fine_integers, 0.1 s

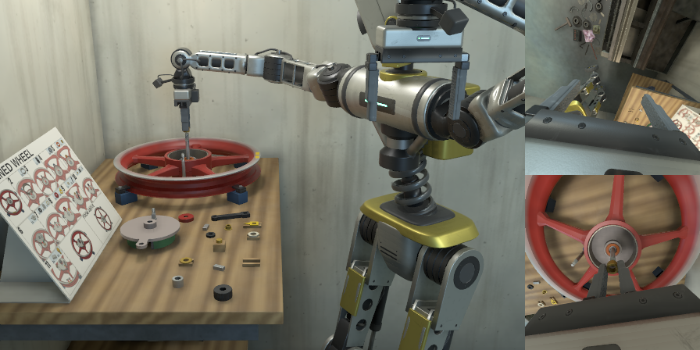R 295 -679 189, 0 0 -100, -50 -87 0, 19. L 340 350 433, 0 0 -100, 89 -46 0, 110. Base. Camera 930 961 616, -46 -83 -32, -87 49 -1
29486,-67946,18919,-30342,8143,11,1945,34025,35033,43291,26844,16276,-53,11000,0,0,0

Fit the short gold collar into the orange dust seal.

29388,-67965,18519,-30344,8151,6,0,34009,35043,43294,26842,16275,-53,11000,9,1,1
